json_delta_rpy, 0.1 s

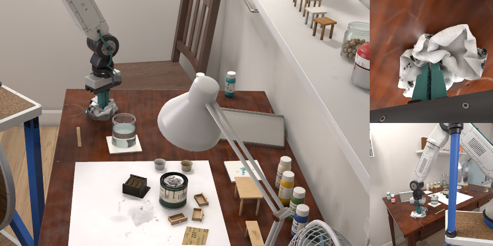R 390 465 14, 0 -1 -100, 0 -100 1, 3. Camera 1640 -709 940, -53 69 -49, 77 64 6

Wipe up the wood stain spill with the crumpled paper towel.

{"arm": {"position": {"x": 2.8, "y": -20.4, "z": 0.2}}}
